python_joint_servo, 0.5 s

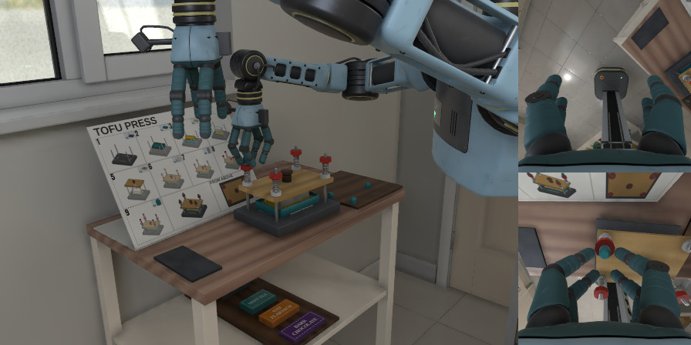R joints 56 61 -49 101 -104 103 -20, 477 -326 165, 0 0 -100, -61 -80 0, 26, tips 18 -21 131, 19 21 131, -19 16 131, -19 -16 131. L joints 119 24 -99 80 -65 98 -34, 495 86 347, 0 0 -100, 0 -100 0, 112, tips 19 66 131, 19 -66 131, -19 -66 131, -19 66 131. Torso joints 687. Base. Camera 335 778 489, 11 -95 -31, -99 -10 -3
right.servo_j([0.984, 1.057, -0.863, 1.760, -1.815, 1.791, -0.345])
right.gripper.move(0.026)
right.move_thumb(0.018, -0.021, 0.131)
right.move_index(0.019, 0.021, 0.131)
right.move_middle(-0.019, 0.016, 0.131)
right.move_ring(-0.019, -0.016, 0.131)
left.servo_j([2.069, 0.414, -1.726, 1.394, -1.133, 1.702, -0.597])
left.gripper.move(0.112)
left.move_thumb(0.019, 0.066, 0.131)
left.move_index(0.019, -0.066, 0.131)
left.move_middle(-0.019, -0.066, 0.131)
left.move_ring(-0.019, 0.066, 0.131)
torso.move(0.687)
base.move(0.000, 0.000, 0.000)

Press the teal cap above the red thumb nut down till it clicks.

right.servo_j([1.006, 1.054, -0.854, 1.760, -1.803, 1.819, -0.343])
right.gripper.move(0.017)
right.move_thumb(0.018, -0.016, 0.131)
right.move_index(0.019, 0.016, 0.131)
right.move_middle(-0.019, 0.015, 0.131)
right.move_ring(-0.019, -0.014, 0.131)
